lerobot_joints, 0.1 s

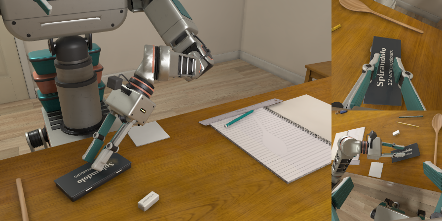R joints 87 52 -40 138 -126 106 32, 484 -159 322, 48 49 -73, 37 -87 -34, 144. L joints 59 13 -49 89 -141 81 -46, 636 -72 50, 19 -70 -69, -96 -26 0, 31. Torso joints 196. Camera 1237 -167 480, -80 37 -47, 43 90 -2
{"right_j1.pos": 87.5, "right_j2.pos": 52.5, "right_j3.pos": -40.0, "right_j4.pos": 137.9, "right_j5.pos": -126.1, "right_j6.pos": 106.4, "right_j7.pos": 31.7, "right_grip.pos": 100, "left_j1.pos": 58.6, "left_j2.pos": 13.0, "left_j3.pos": -48.7, "left_j4.pos": 89.2, "left_j5.pos": -140.7, "left_j6.pos": 81.1, "left_j7.pos": -46.4, "left_grip.pos": 21, "t1.pos": 196.4}

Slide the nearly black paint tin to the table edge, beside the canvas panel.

{"right_j1.pos": 87.5, "right_j2.pos": 52.5, "right_j3.pos": -40.0, "right_j4.pos": 137.9, "right_j5.pos": -126.2, "right_j6.pos": 106.4, "right_j7.pos": 31.7, "right_grip.pos": 100, "left_j1.pos": 58.3, "left_j2.pos": 13.0, "left_j3.pos": -48.8, "left_j4.pos": 89.1, "left_j5.pos": -140.8, "left_j6.pos": 80.8, "left_j7.pos": -46.5, "left_grip.pos": 21, "t1.pos": 196.4}
